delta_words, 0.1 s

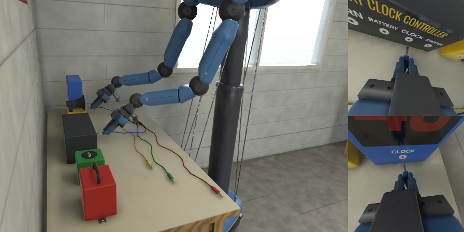R -497 543 1659, -68 73 -9, -39 -25 89, 14. L -317 545 1262, -67 73 -10, -39 -23 89, 15. Base. Camera 1405, 2 33 94, 100 -5 0

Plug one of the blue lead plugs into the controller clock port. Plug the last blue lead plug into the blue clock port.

R left 3 down 1 near 2 ccw 1 close 14 L left 4 up 1 near 2 close 15 B500500500
